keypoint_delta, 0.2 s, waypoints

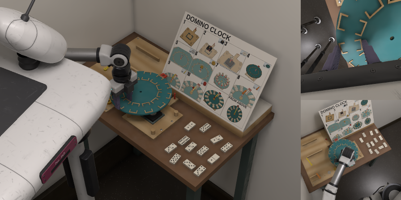R -121 1320 1324, -1 100 0, 69 1 73, 51. Base. Camera 1422, -1 70 71, 100 2 0

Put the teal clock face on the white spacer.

R531502466508500508495500493 B499500500
